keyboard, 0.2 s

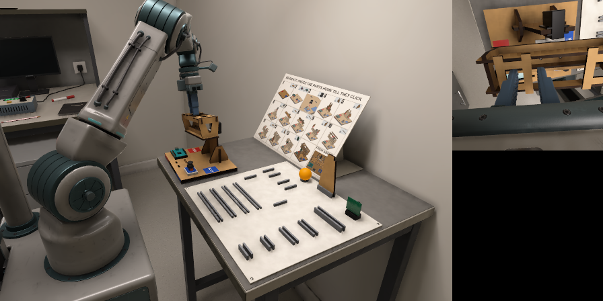R -116 324 1010, 9 98 -19, 40 -21 -89, 26. Base. Camera 1370, 0 43 90, 100 1 0

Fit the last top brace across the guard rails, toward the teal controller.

> r1
